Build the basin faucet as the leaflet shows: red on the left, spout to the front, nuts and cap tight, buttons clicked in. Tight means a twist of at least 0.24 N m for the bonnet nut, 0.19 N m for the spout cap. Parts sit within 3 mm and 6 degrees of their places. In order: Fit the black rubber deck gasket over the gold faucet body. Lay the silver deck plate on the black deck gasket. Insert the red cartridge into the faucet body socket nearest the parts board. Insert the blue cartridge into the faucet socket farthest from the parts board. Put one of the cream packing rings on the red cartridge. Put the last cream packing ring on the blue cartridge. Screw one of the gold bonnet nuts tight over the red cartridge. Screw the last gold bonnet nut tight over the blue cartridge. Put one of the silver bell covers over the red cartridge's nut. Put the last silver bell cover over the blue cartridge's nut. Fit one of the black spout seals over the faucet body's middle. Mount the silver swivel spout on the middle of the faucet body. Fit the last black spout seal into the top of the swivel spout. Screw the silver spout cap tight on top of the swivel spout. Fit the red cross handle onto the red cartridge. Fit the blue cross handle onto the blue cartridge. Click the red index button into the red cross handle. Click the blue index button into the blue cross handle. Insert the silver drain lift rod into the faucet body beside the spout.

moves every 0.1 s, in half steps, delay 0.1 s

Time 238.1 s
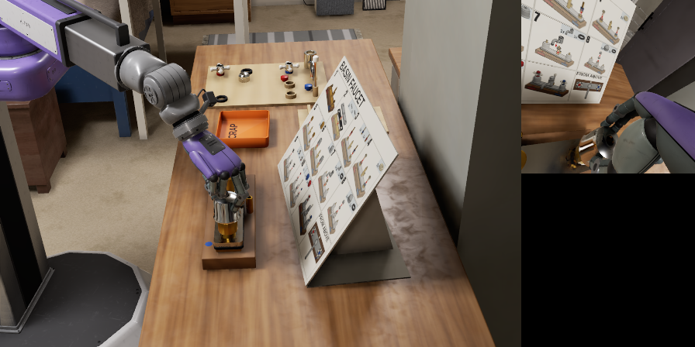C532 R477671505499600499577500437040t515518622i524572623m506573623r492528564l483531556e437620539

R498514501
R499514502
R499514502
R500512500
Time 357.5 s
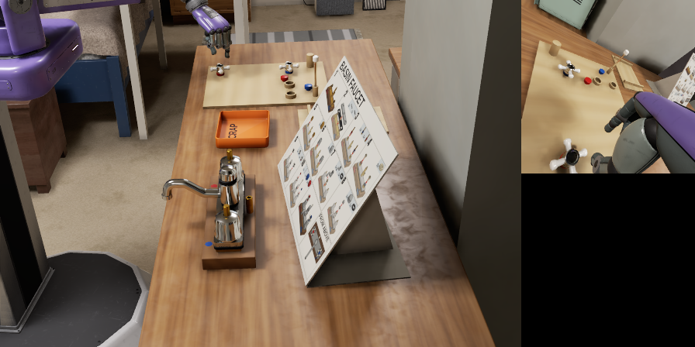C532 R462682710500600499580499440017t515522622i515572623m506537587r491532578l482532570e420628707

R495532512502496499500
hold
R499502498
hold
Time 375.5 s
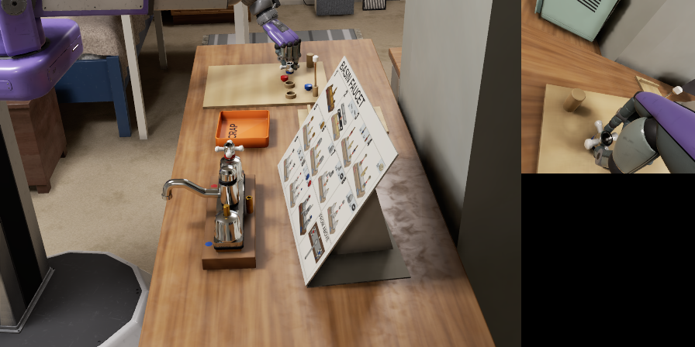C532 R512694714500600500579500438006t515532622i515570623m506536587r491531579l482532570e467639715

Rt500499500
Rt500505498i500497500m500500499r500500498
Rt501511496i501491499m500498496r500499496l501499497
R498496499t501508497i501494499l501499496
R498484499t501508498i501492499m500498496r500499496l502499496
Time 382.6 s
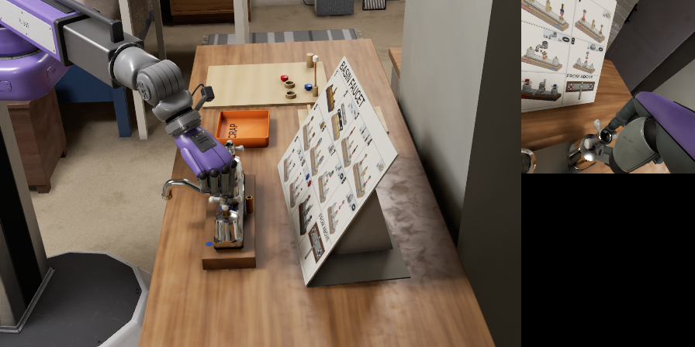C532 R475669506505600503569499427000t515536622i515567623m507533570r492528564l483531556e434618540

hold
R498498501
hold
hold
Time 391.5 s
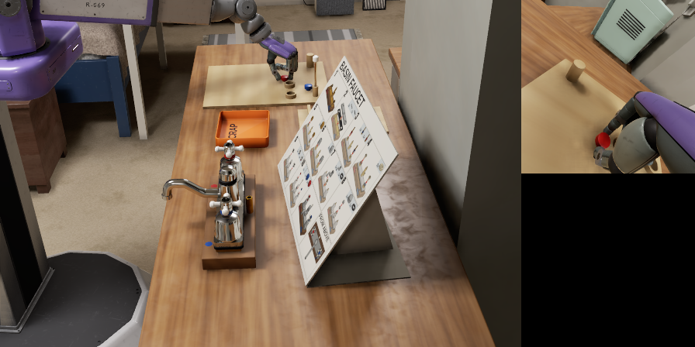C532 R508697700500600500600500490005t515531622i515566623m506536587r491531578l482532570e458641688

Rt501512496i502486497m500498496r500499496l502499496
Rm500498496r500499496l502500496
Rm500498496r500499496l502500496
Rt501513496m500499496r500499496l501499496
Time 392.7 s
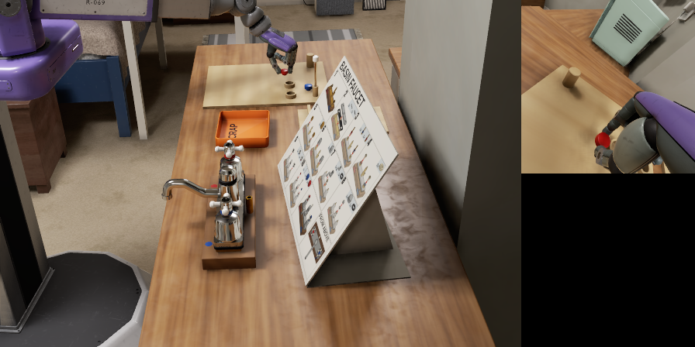C532 R508692700500600500600500490000t515532622i517564623m507531573r492529566l483530558e458636688

Ri501487497m500501498r500500497
R499498498
hold
R498486492
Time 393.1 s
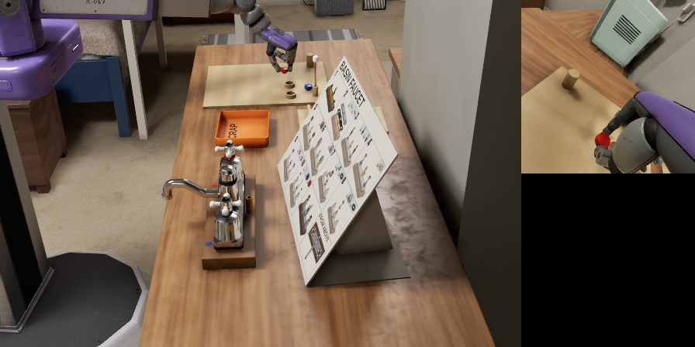C532 R508691700500600500600500490001t515532622i516564622m507532570r492528565l483531556e457636688

R496464480500502500500
R492450457500506500500
R488450427500510500500
R482460401500514500500
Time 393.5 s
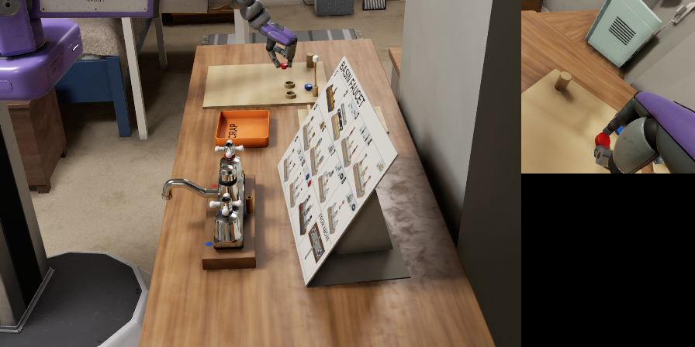C532 R508685696500600500599500489001t515532622i516563622m507532570r492528564l483531556e457631685

R481470389500516500500
R480478387498518501500
R480480387498518501500
R481480389498518499500
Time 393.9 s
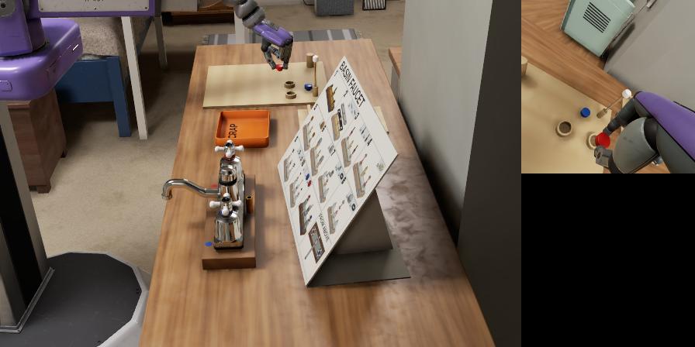C532 R504679675500600500598500478001t515532622i516563622m507532570r492528564l483531556e452626670

R480478387498518499500
R481478389498516499500
R480478387498516501500
R481480389498518501500
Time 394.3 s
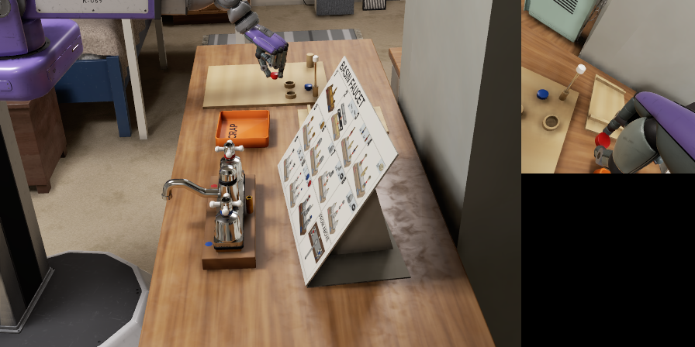C532 R500675653500600499594499467001t515532622i516563622m507532570r492528564l483531556e448622655

R481480389498518501500
R480480387498518499500
R479480388498518499500
R479480388498516501500
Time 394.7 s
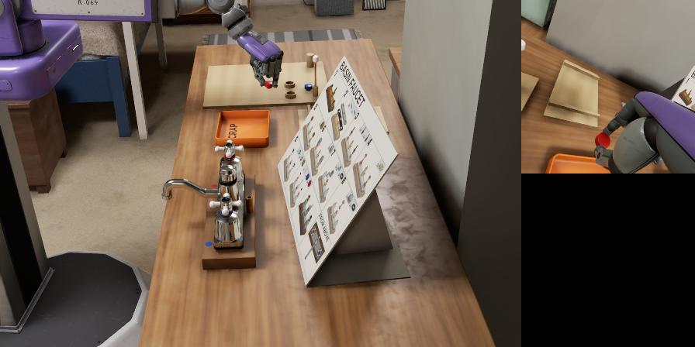C532 R497671631500600499590499456001t515532622i516563622m507532570r492528564l483531556e445619639

R477480388498516501500
R477480390498518501500
R475478391498518499500
R473478389498518499500
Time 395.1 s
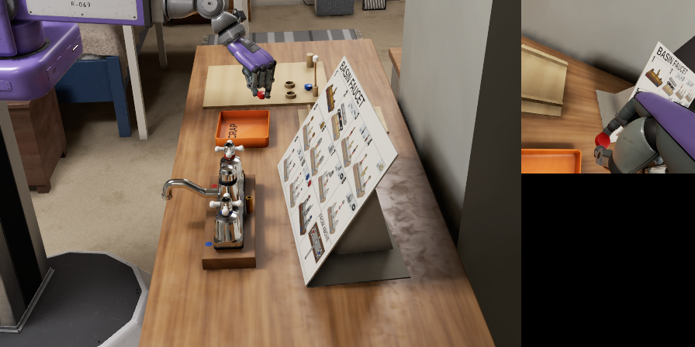C532 R492667608500600499584499446001t515532622i516563622m507532570r492528564l483531556e442616624

R471480390496518499500
R469480390496518501500
R467480391498516501500
R464478394498516499500
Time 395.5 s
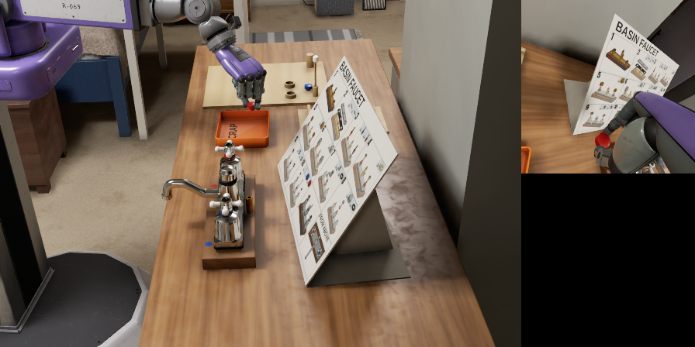C532 R487663586500600497577498436001t515532622i516563622m507532570r492528564l483531556e439613609

R462480394498518499500
R461488399498518501500
R464502408498516501500
R473516433498510501500
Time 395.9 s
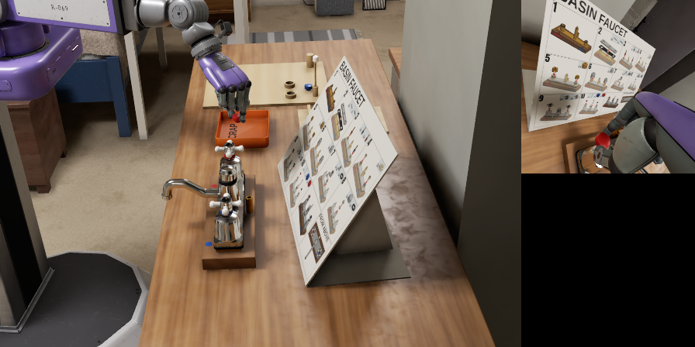C532 R479660565501600497569498427001t515532622i516563622m507532570r492528564l483531556e434611595

R485530463498506501500
R496528487
R499516496
hold
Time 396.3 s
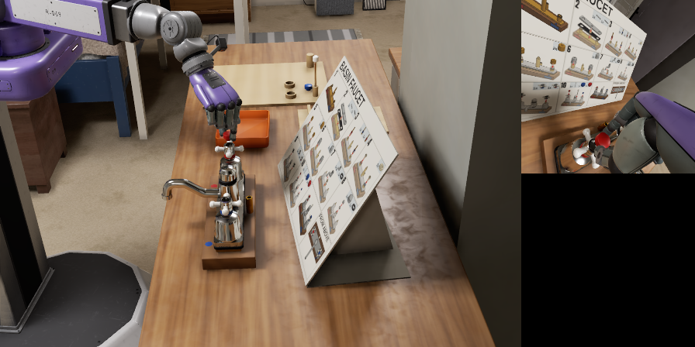C532 R476665556500600497565497424001t515532622i516563622m507532570r492528564l483531556e433614588

hold
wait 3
R499500502
hold
hold
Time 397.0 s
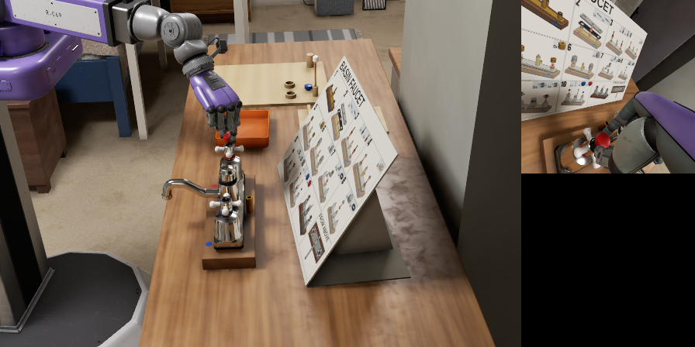C532 R476665556500600496565497424001t515532622i516563622m507532570r492528564l483531556e433615588

hold
R500504500
R500508500
R500510500
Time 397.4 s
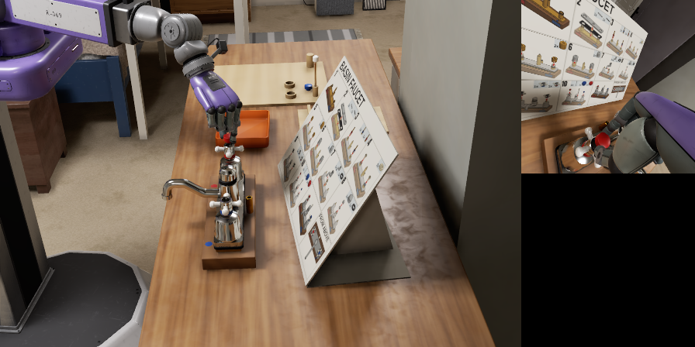C532 R476666556500600496565497424001t515532622i516563622m507532570r492528564l483531556e433615589

R498510501
R498510501
R500510500
R499506498
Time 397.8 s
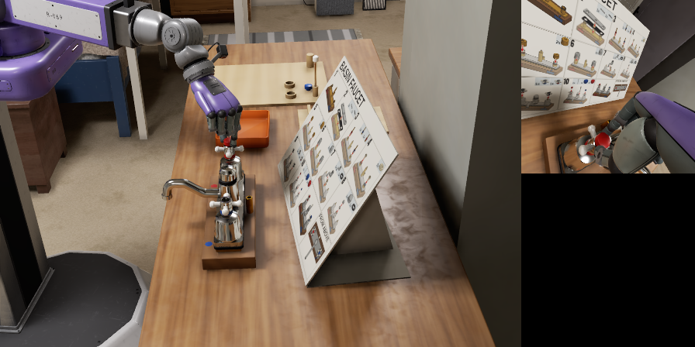C532 R476668556500600496565497424001t515532622i516563622m507532570r492528564l483531556e433617589

hold
R498502501
hold
hold
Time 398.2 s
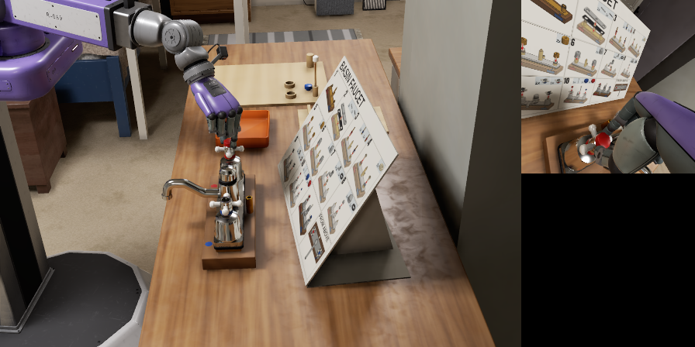C532 R476669556500600496565497424001t515532622i516563622m507532570r492528564l483531556e433618588

hold
R500504500
R500508500
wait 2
R499498498
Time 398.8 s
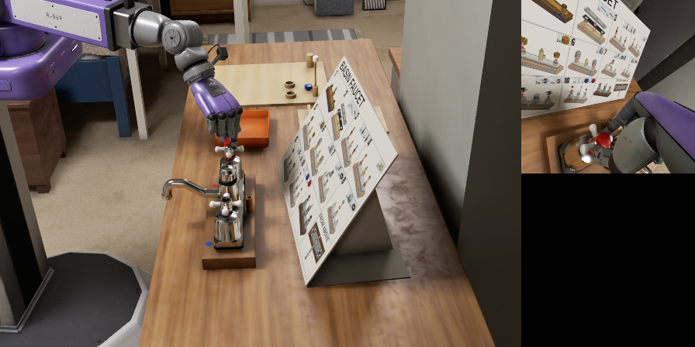C532 R476669556500600496565497424001t515532622i516563622m507532570r492528564l483531556e433618589

R499492498
R500492500
hold
hold
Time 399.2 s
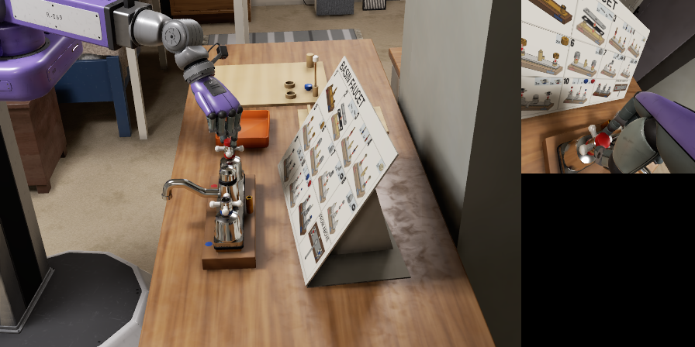C532 R476668556500600496565497424001t515532622i516563622m507532570r492528564l483531556e433617588

hold
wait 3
R498502499
R498506499
R498506501
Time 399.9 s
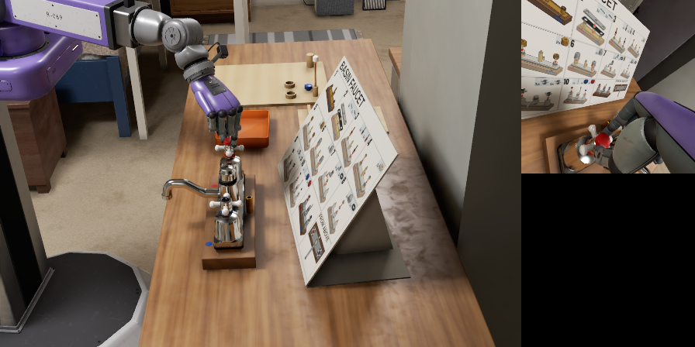C532 R476668556500600496565497424001t515532622i516563622m507532570r492528564l483531556e433617589

hold
hold
hold
R500502500501502502500t501506499i501493499r500500499
Rt500501500i500501500r500500499
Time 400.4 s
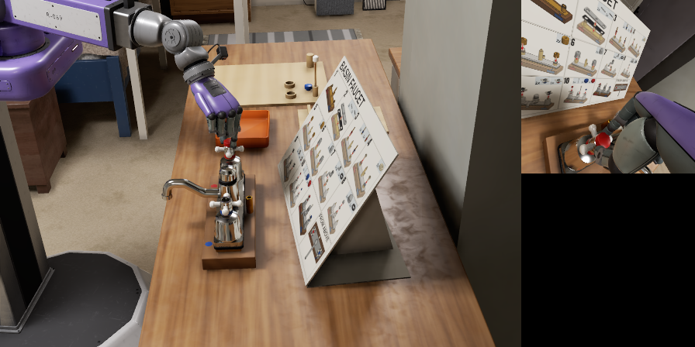C532 R476669556500600496565497424001t515532622i516563622m507532570r492528564l483531556e433618589

Rt500499500r499500500
R498498501i500501500r499500500
R500488500t500499500i500501500r500500499
R500478500r501500500
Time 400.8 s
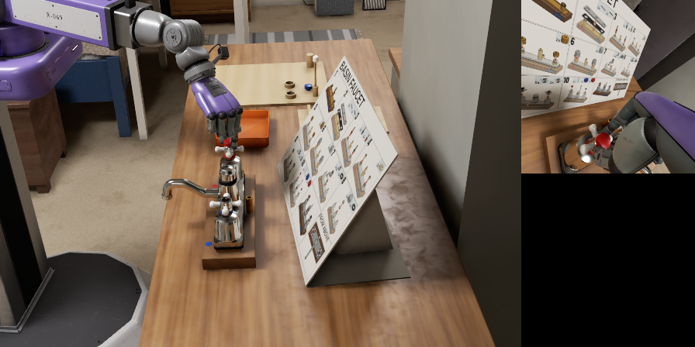C532 R476669556499600496564498423004t515530622i516565623m507532570r492528565l483531556e433618589

R499474498t500495499i499505500m500500501l500500501
R498478499i499505500m500500503r500501505l500500502
R498488501t500496500m499502510r499501506l500500509
Rm500501507r499502509l500501510
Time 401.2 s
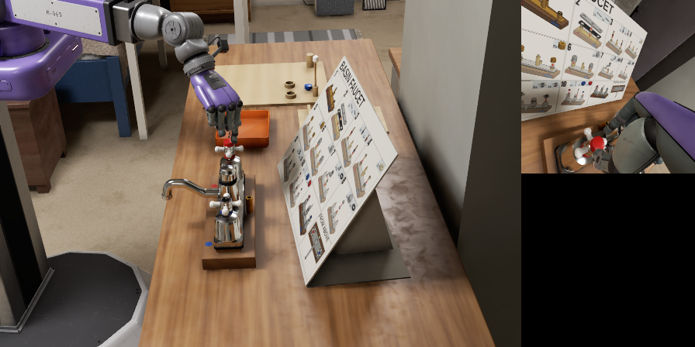C532 R476665556499600496564498423009t515527621i515569623m507532571r492529566l483531557e433614588

R500498500m500500507r499502508l500501509
Rm500501506l500501506
Rr500501503
R503494510501502498500t500499500i500501500l500501502
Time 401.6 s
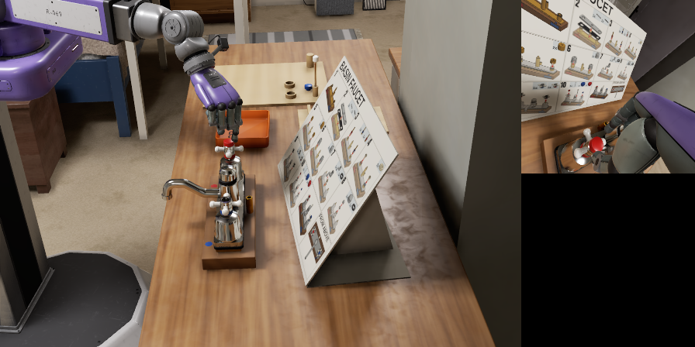C532 R476664556499600496564498423012t515525622i515570623m507533581r491531577l482532568e433614589

R509486531501506496500m500501503l500501502
R519488561498512494500m500501503
R531502589498518494500m500501502
R538516606500522492500m499502501l500500501
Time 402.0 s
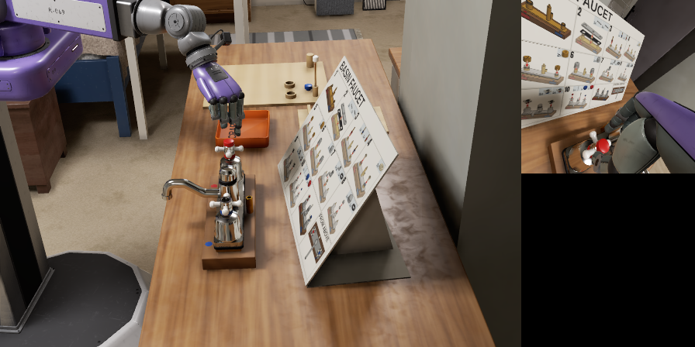C532 R478662562502600496561496421014t515524622i515571623m507535585r491532579l482532570e435613594

R540520611501524489500
R540520611501524489500m500501501
R540518611502524491500
R540518611502524491500
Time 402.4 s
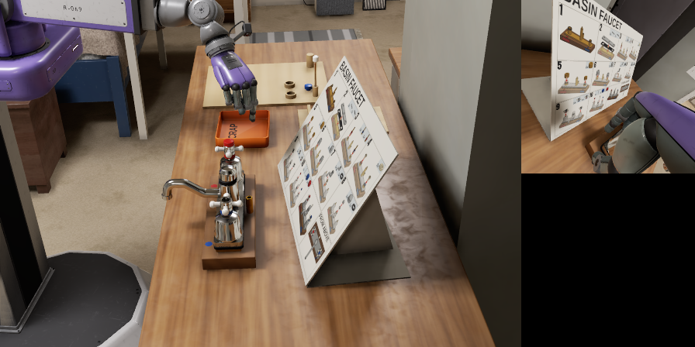C532 R486666584507600495547492412015t515524622i515571623m506536586r491532579l482532570e442617614

R540518611502524491500
R539518609504522491500
R540518611503522489500
R539518609503524489500
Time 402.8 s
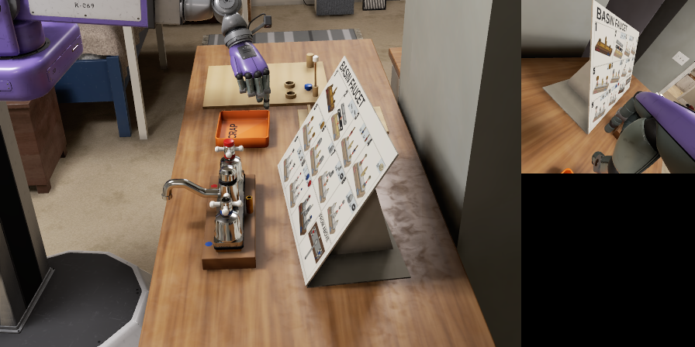C532 R495670606513599494531490405015t515524622i515571623m507536587r491532579l482532570e451621635

R540520611504524491500
R540520611506522490500
R540518611506522490500
R539518609506524490500
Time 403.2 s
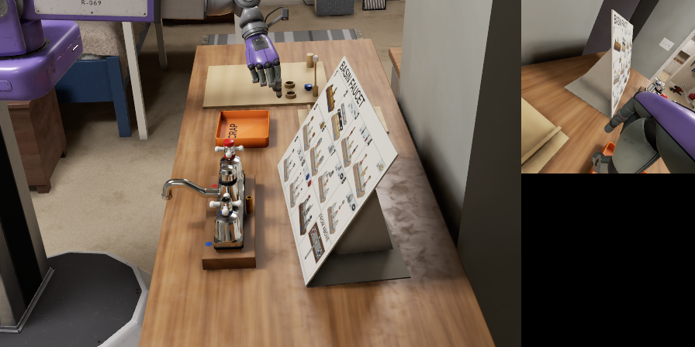C532 R503674629519598493514490401015t515524622i515571623m507536587r491532579l482532570e461625656

R539518609506524490500
R539518609506522490500
R539518609506522490500
R539518609507522490500
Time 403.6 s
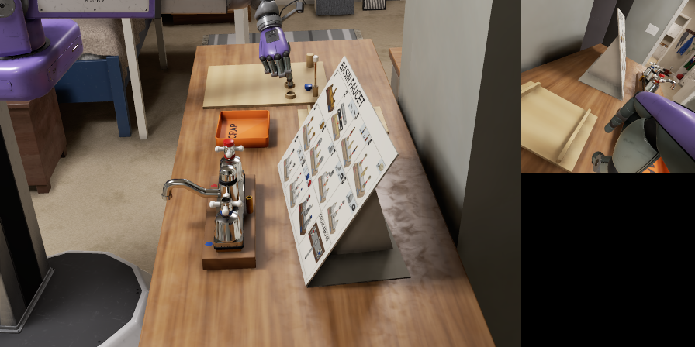C532 R512678652525596492496492400015t515524622i515571623m507536587r491532579l482532570e472629676

R539518609507522490500
R537524602508520492500
R534532592506518492500
R525540568506514492500
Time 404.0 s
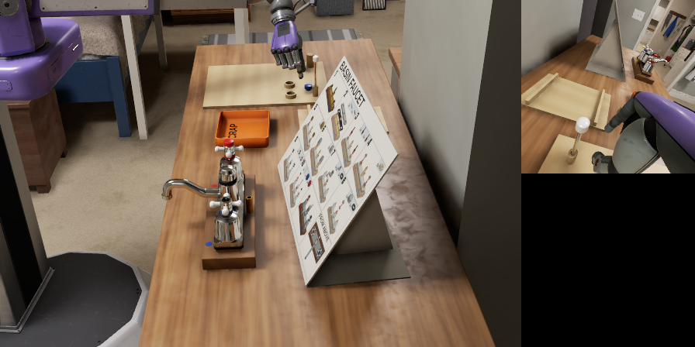C532 R520682674531595491480497402015t515524622i515571623m507536587r491532579l482532570e484633696

R513542538
R501534512
R498516501502500499500
hold
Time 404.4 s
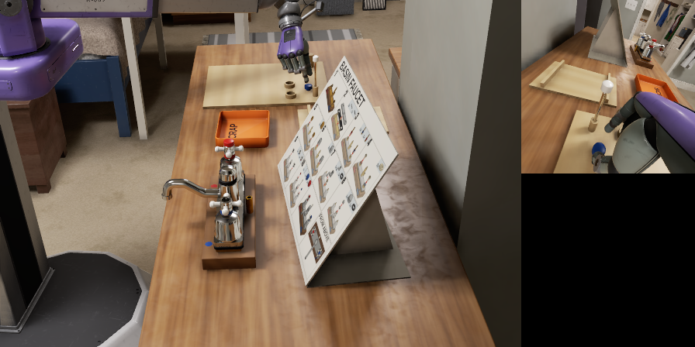C532 R524691684533594491474500403015t515524622i515571623m507536587r491532579l482532570e488640705

hold
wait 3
R497496497
hold
hold
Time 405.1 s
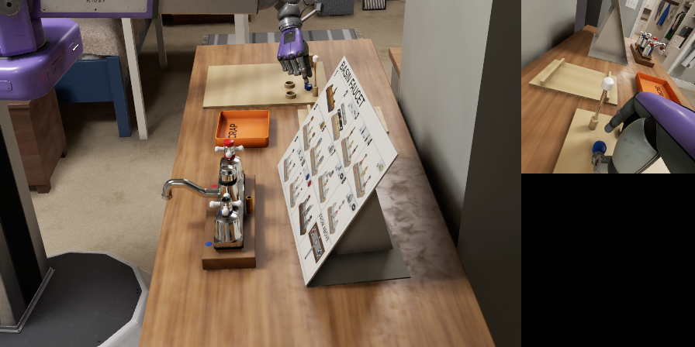C532 R524691684533594491474500403015t515524622i515571623m507536587r491532579l482532570e488640705

hold
R499512498
R500526500
R498530501
R498526499
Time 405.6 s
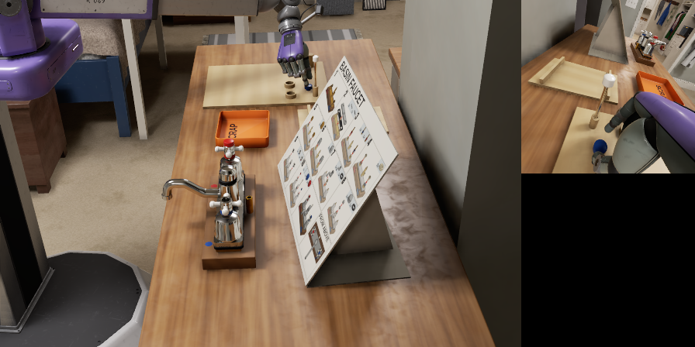C532 R524693684533594491474500403015t515524622i515571623m507536587r491532579l482532570e488643705

hold
hold
R498498499
hold
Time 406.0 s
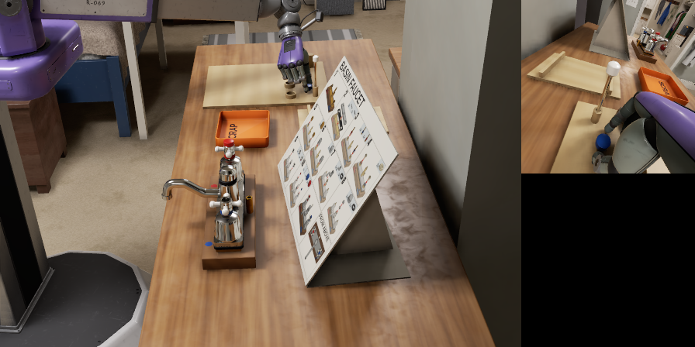C532 R524697684533594491474500403015t515524622i515571623m507536587r491532579l482532570e488646705

hold
R498498499500502500500t500503500i500499500
Rt500505500i500497500
hold
R499496498t500504500i500497500
Rt500504500i500497500
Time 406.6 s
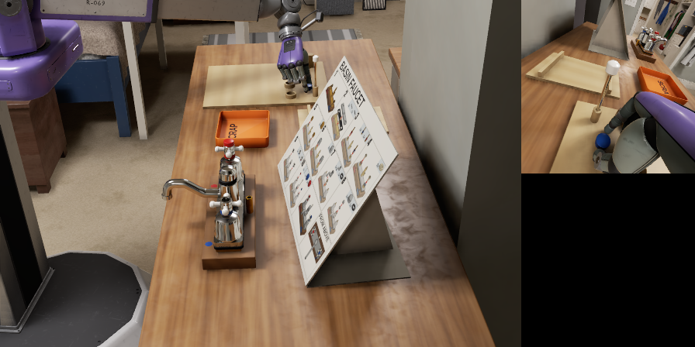C532 R523697684533594491473500404010t515528622i515569623m507536587r491532579l482532570e489646705

Rt500504500i500497500
Rt500504500i500496500
Rt500504500i501495499
Rt501503499m500500499r500500499
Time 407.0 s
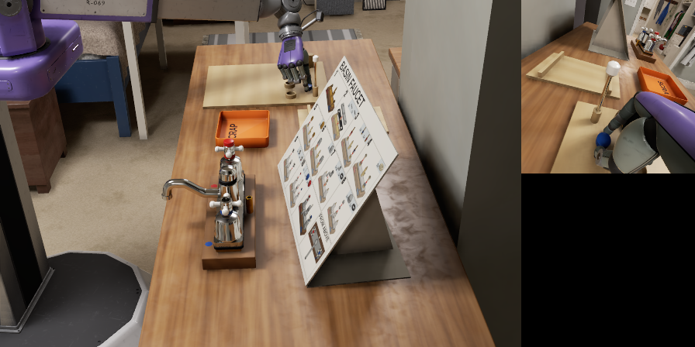C532 R524697684533594491473500404005t515532622i515566623m507536587r491532579l482532570e489646705

Rt501509496i501491498m500499496r500499496l501500498
Rt502515494i502486497m500498496l501499496
Ri502486497m500498496r500499496l502499496
Rt501513495i502485497m500498496r500499496l502499496
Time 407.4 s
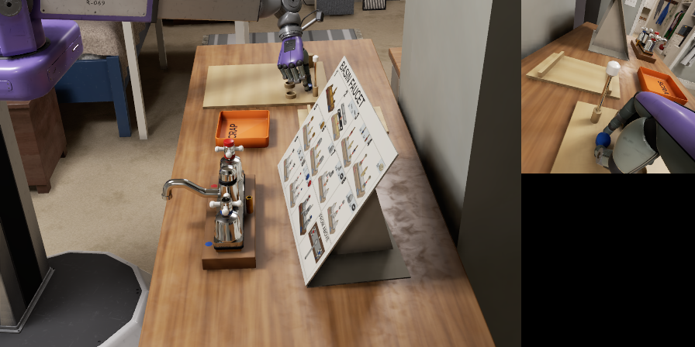C532 R524697684533594491473500404002t515533621i515565622m507536584r492531576l482532568e489646705

R498496499m500498496r500499496l501499496
R498484499m500499496r500499496l501499496
R498470499t501514495i502487497m500499496r500499496l501499496
R498466499i502488497m500499496r500499496l501500497
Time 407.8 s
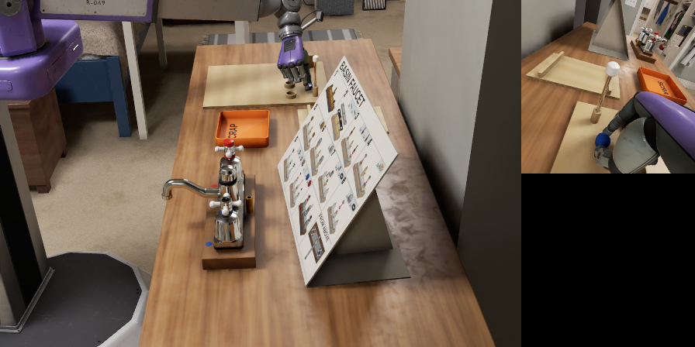C532 R524696684533594491473500404001t515532621i516563622m507533579r492530572l483530563e489645705

R499472498t502515495m500499496r500499496l500500498
R499484498m500499496r500499496l500500498
R499492498
Rm500500497r500500496l500501499
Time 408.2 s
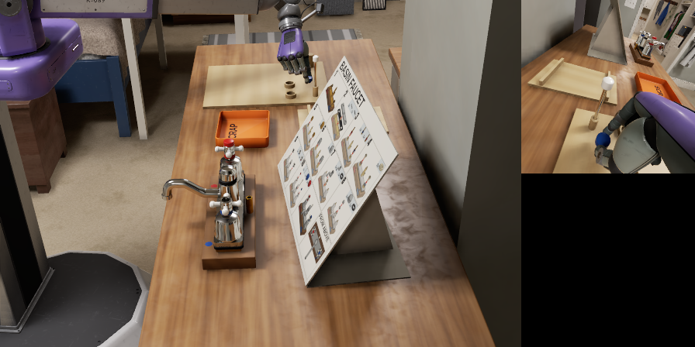C532 R524691684533594491473500404000t515533621i516564622m507532574r492529568l483530559e489641705

hold
hold
R494474487500498500500i502486497m500500498r500500497l501500500
R489454470501494502500
R482448437501490502500
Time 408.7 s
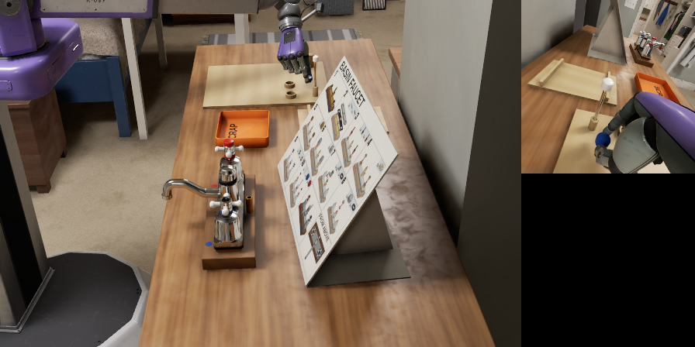C532 R524690683533594491474500404000t515533621i516564623m507532571r492528565l483531557e488639705

R474458410501486502500
R470468394501484502500
R469476390499484502500
R470482388499484502500
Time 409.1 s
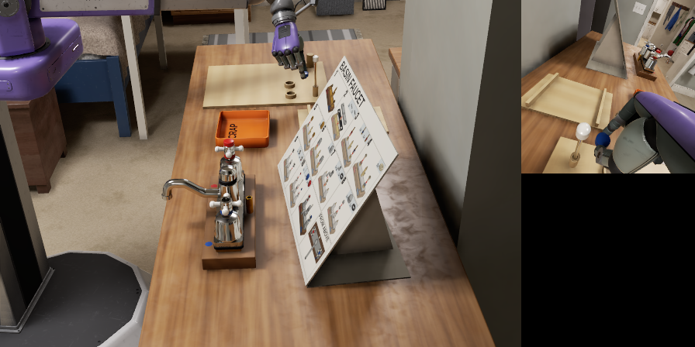C532 R519681668532595495483500402000t515533622i516564622m507532570r492528564l483531556e481631689

R470482388499482502500
R468482388500482500500
R468482388500484500500
R468482386500484500500
